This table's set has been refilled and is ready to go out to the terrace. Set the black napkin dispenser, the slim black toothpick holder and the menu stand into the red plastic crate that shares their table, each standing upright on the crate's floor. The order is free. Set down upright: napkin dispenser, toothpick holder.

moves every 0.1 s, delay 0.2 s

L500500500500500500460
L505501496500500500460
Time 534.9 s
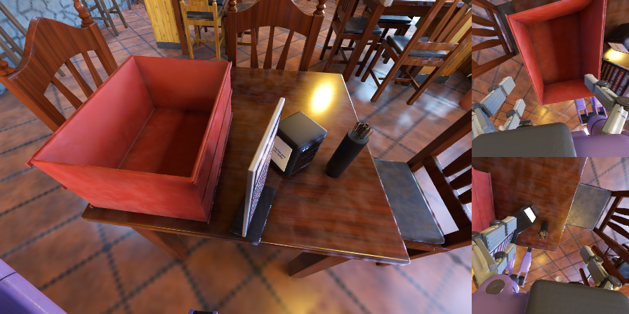C552 R581525351500600500599500485128e606483273 L443523356500600500599500485128e393487292

L512501490501501500460
L522502482503502500500
L533502475504503499500e496503498
L540503469505504498460
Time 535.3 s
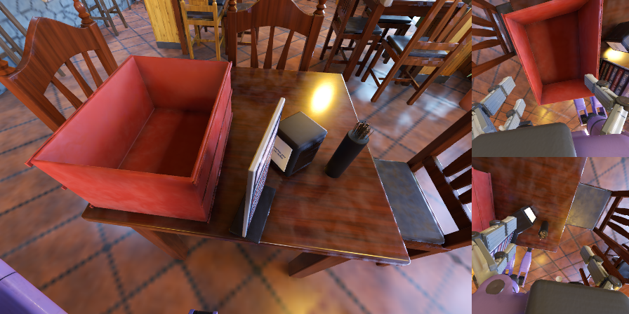C553 R581525351500600500599500485128e606483273 L448524352500600502599500484120e393487291

L542504467506504498460
L543504466507505498473e503500503
L544503466507506498500e506500506
L544504466507506497500e510499509
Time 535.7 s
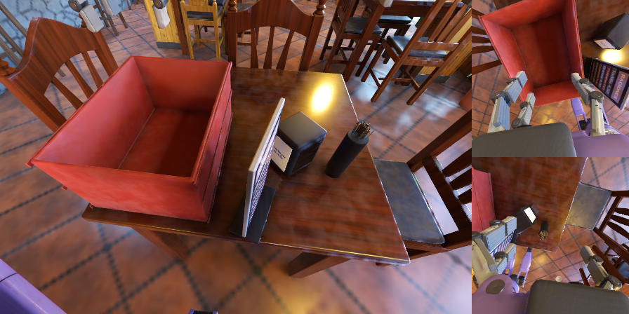C552 R581525351500600500599500485128e606483273 L466525337502599513597501477086e393487292

L544503466508506497500e512496510
L544504466508506497500e517495514
L544504466507506497500e522494516
L544504466506506497500e528491517
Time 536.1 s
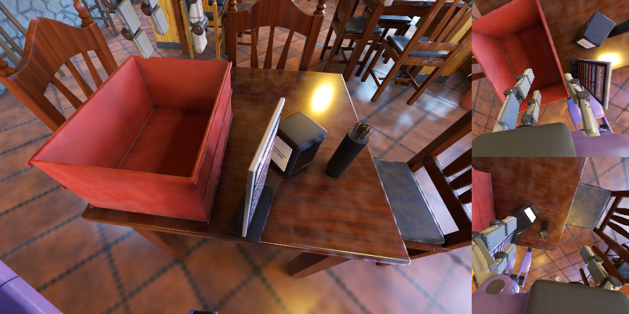C552 R581525351500600500599500485128e606483273 L484527322507597525595501469060e398485296

L544503466506506497500e534492520
L542503468505505497500
L537504472504503497500
L529502478503502498500
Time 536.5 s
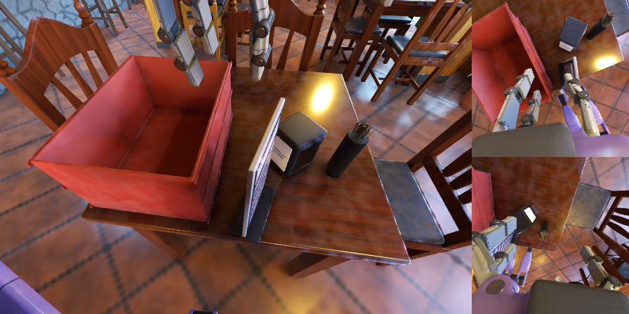C552 R581525351500600500599500485128e606483273 L503528307513593533592501462060e413481304

L520501485501502499500e525500512
L511501492e515506511
L504501497e505503505
Le500501501
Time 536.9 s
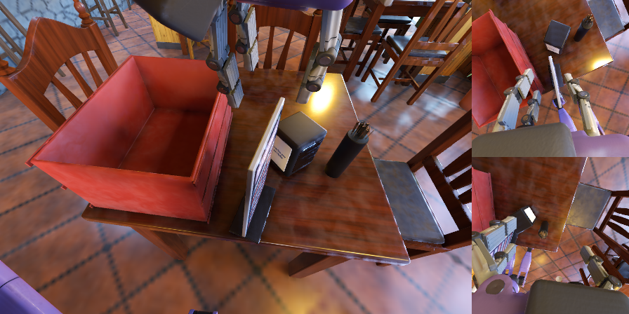C552 R581524351500600500599500485128e606483273 L512529300515592536592501460060e424479308

hold
L500500500500500500485
L501505501
L501513500
